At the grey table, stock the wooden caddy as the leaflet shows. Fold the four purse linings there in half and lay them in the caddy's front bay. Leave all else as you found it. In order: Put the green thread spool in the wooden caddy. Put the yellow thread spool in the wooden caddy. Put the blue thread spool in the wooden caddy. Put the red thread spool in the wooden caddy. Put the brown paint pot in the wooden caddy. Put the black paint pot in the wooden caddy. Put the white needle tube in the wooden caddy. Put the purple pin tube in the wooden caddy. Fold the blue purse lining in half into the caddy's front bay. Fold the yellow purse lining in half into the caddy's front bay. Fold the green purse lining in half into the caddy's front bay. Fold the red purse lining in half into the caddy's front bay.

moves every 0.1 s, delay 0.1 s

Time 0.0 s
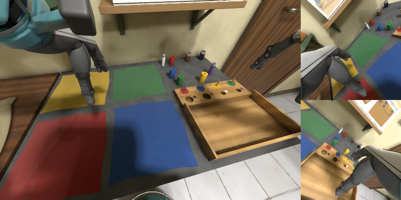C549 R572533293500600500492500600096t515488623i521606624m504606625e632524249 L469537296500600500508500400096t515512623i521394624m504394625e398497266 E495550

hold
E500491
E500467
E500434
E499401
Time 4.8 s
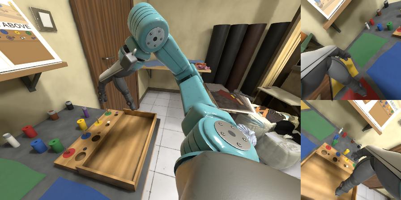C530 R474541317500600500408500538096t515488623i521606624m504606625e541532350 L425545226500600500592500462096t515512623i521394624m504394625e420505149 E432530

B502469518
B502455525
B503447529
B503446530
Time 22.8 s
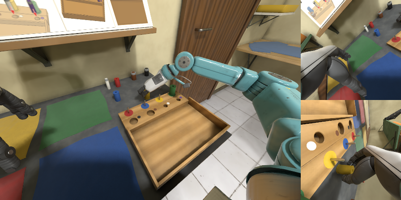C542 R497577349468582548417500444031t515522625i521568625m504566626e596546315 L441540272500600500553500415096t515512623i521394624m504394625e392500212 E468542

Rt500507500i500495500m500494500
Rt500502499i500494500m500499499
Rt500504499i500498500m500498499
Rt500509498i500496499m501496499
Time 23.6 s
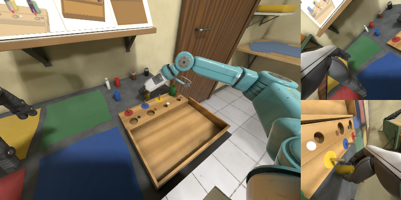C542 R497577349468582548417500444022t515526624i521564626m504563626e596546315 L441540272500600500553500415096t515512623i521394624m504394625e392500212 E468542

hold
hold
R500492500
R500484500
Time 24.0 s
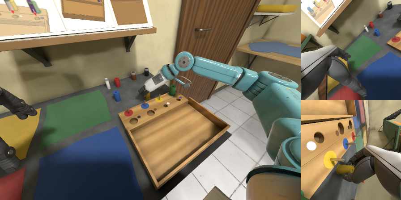C542 R497577349468582548417500444022t516526625i521564625m504562626e596546315 L441540272500600500553500415096t515512623i521394624m504394625e392500212 E468542

R500476500
R501472499e498489503
R505467497e501487501
R510467494e505488498
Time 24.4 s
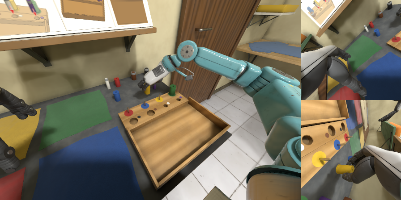C542 R498566349468582548417500444022t516526625i521564625m504562626e595543315 L441540272500600500553500415096t515512623i521394624m504394625e392500212 E468542

R517477488500498500500
R523490484500496500500
R527498483499495500500
R526501484499495499500
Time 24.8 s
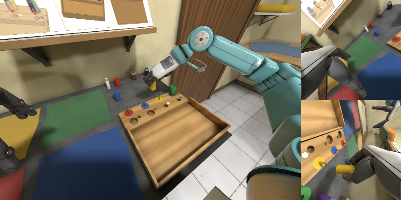C542 R506558344466582547419500441022t516526625i521564625m504562626e600539312 L441540272500600500553500415096t515512623i521394624m504394625e392500212 E468542

R519505488500496499500
R510508492
R504506497
R501503499499500500500
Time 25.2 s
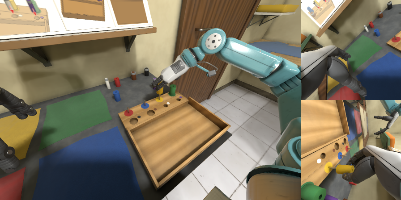C542 R512560339465582545422501438022t516526625i521564625m504562626e608538306 L441540272500600500553500415096t515512623i521394624m504394625e392500212 E468542

hold
hold
hold
R500501501500500498500
R499503501500500497500
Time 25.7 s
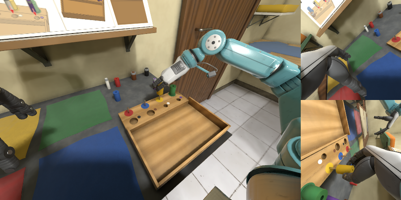C542 R512560339465583544422500438022t516526625i521564625m504562626e608538306 L441540272500600500553500415096t515512623i521394624m504394625e392500212 E468542

R499506501
R500508500
R500510500
R500511500
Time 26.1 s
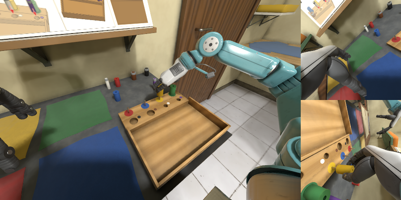C542 R512563339467583544422502438022t516526625i521564625m504562626e607539307 L441540272500600500553500415096t515512623i521394624m504394625e392500212 E468542

R500513500
R501513500
R500512500
R500510500
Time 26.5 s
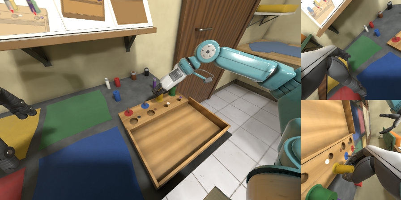C542 R512568339467583544422502438022t516526625i521564625m504562626e608539306 L441540272500600500553500415096t515512623i521394624m504394625e392500212 E468542

R500506500
hold
hold
Rt500507499i500496499m500497499
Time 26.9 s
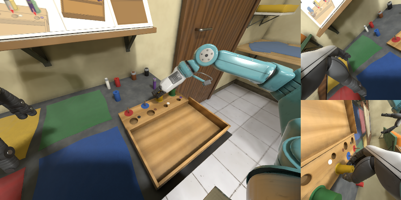C542 R512571339467583544422502438022t516526625i521564625m504562626e608540305 L441540272500600500553500415096t515512623i521394624m504394625e392500212 E468542

Rt500502500i500499500m500499500
Rt500499500i500501500m500501500
Ri500502500m500502500
Rt500499500i500502500m500502500
Rt500498500i500503500m500503500
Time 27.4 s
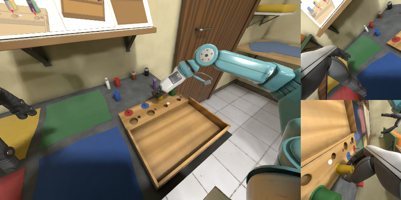C542 R512570339467583544422502438026t516524625i522566626m504564626e608540305 L441540272500600500553500415096t515512623i521394624m504394625e392500212 E468542

Rt500495500i500505500m500507500
Rt500490500i500510500m500512500
Rt500490500i500512500m500513500
Rt500494499m500509499
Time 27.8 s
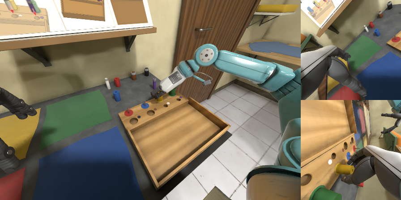C542 R512570339467583544422502438042t516517625i522574626m504574626e608540305 L441540272500600500553500415096t515512623i521394624m504394625e392500212 E468542

hold
hold
hold
hold
R500491500
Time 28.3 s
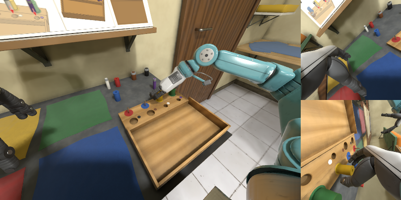C542 R512570339467583544422502438052t515513624i522580626m504580625e608540305 L441540272500600500553500415096t515512623i521394624m504394625e392500212 E468542

R499481500
R496476500
R491478501
R474483503e476500520
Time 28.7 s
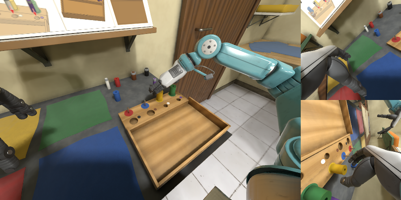C542 R511563339467583544422502438052t515513624i522580626m504580625e607539307 L441540272500600500553500415096t515512623i521394624m504394625e392500212 E468542

R458488505
R451494506501501500500
R451499506501502501500
R452501505501504502500
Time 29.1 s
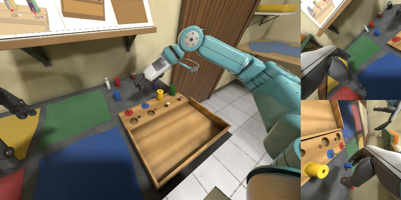C542 R495559341468583545421503438052t515513624i522581626m504580625e594540316 L441539271500600500553500415096t515512623i521394624m504394625e392500212 E468542

R452502505501504502500
R453503505501504502500
R455504505500504502500e462500510
R458508505500503502500e465500507
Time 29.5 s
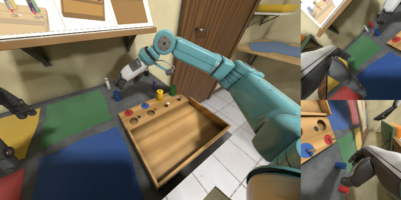C542 R475560344468582547418501443052t515513624i522581626m504580625e576542324 L441539271500600500553500415096t515512623i521394624m504394625e392500212 E468542

R463514504
R472523503
R482530502
R492529501
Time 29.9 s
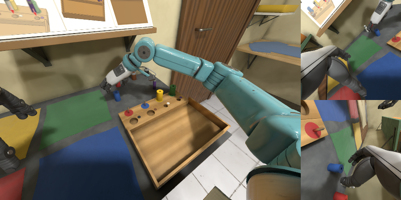C542 R461567345468582548417500444052t515513624i522581626m504580625e563543326 L441540272500600500553500415096t515512623i521394624m504394625e392500212 E468542

R498523501
R500516500
R501510500
R500504500
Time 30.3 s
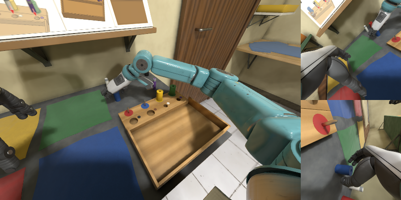C542 R459576346468582548417500444052t515513624i522581626m504580625e562548326 L441540272500600500553500415096t515512623i521394624m504394625e392500212 E468542

hold
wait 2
Rt500506500i500495500m500495500
hold
Ri500495500m500495500
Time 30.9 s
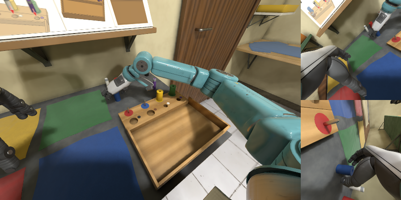C542 R459577346468582548417500444050t516514624i522579626m504579625e562549325 L441540272500600500553500415096t515512623i521394624m504394625e392500212 E468542

Rt500504500i500494500m500495500
Ri500494500m500495500
Rt499503500i500494500m500495500
Rt499503500i500494500m500495500
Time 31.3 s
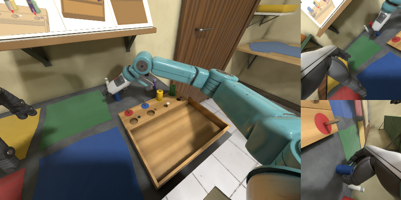C542 R459577346468582548417500444037t516520624i522572626m504572625e562549325 L441540272500600500553500415096t515512623i521394624m504394625e392500212 E468542

Rt500503500i500494500m500495500
Rt500504500i500494499m500495500
Rt500504500i500494499m500495500
Rt500499500i500499500m500495500
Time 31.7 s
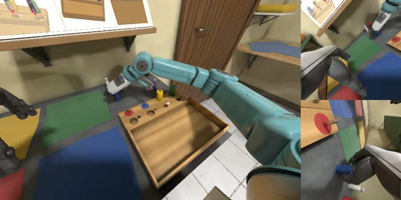C542 R459576346468582548417500444027t515523624i522565626m504566625e562549325 L441540272500600500553500415096t515512623i521394624m504394625e392500212 E468542

Rm500495500
Rm500498500
Rt501507499i499496499m500500499
Rt501512498i499494498m500499499
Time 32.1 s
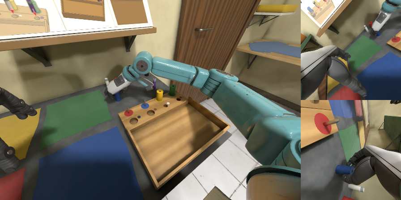C542 R459576346468582548417500444026t515522624i522564626m504562626e562549325 L441540272500600500553500415096t515512623i521394624m504394625e392500212 E468542

hold
Rt500509498
Rm500497499
Ri500494499
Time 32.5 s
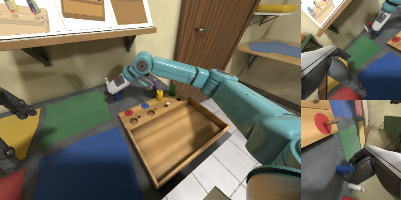C542 R459577346468582548417500444023t515525624i521564625m504563625e562549325 L441540272500600500553500415096t515512623i521394624m504394625e392500212 E468542

hold
hold
R500494500t500509499i500493498
R500486500
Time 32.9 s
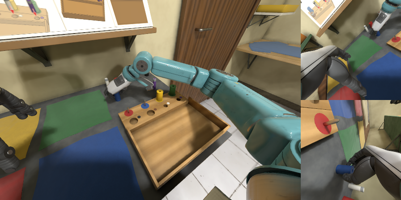C542 R459576346468582548417500444023t515525624i521564626m504563625e562549325 L441540272500600500553500415096t515512623i521394624m504394625e392500212 E468542

R500478500
R502473499t501510498i499493498
R509468496
R518467491500499500500e514482500
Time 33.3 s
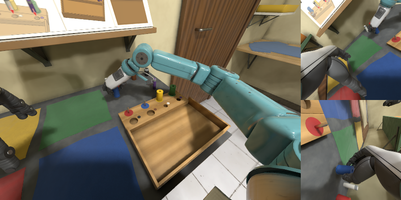C542 R460569345468582548417500444023t514525625i522563626m504563625e561546326 L441540272500600500553500415096t515512623i521394624m504394625e392500212 E468542

R528474487500497500500
R535485484500496499500
R541494482499495499500t501512497i500492497m501496498
R544498480499494499500
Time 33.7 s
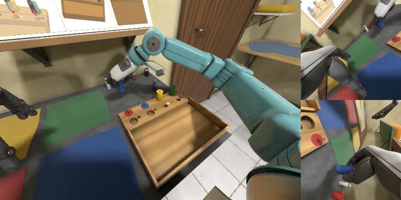C542 R468558342467582547418500442023t514525625i521563626m504563625e570541325 L441540272500600500553500415096t515512623i521394624m504394625e392500212 E468542

R544500480499493499500
R540501481499494499500
R532504485
R524506489499498500500
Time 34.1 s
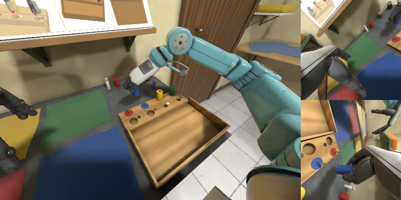C542 R488557332463582543424501435023t514525624i522563625m504562625e587541320 L441540272500600500553500415096t515512623i521394624m504394625e392500212 E468542

R516507493
R509507495
R504505498
hold
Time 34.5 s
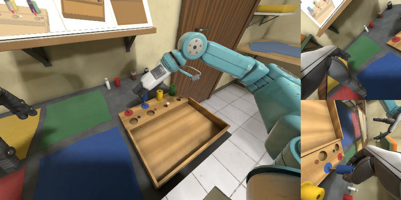C542 R495560328463583542425500434023t514525624i522563625m504562625e595541315 L441540272500600500553500415096t515512623i521394624m504394625e392500212 E468542

hold
hold
R499502500499500499500
R499504500499500498500
R499506500
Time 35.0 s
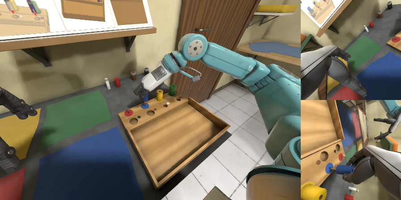C542 R495561328463583542425500434023t514525624i522563625m504562625e595542315 L441540272500600500553500415096t515512623i521394624m504394625e392500212 E468542

R500507500
R500510500
R500511500
R500513500t502512497i499493498m500497499
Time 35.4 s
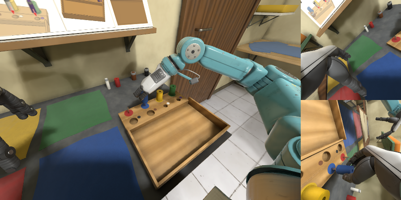C542 R495564328464584541425501434023t514525624i522563625m504562625e595542315 L441540272500600500553500415096t515512623i521394624m504394625e392500212 E468542

R500514500
R500513500
R500510500
Re503498499
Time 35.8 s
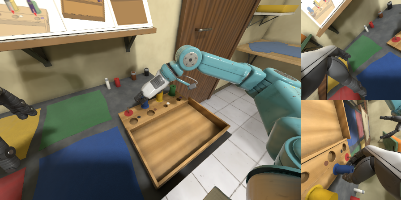C542 R495569328464584541425501434023t515525624i521563625m504562625e596544314 L441540272500600500553500415096t515512623i521394624m504394625e392500212 E468542

hold
hold
hold
Rt501506499i500496499m500498499
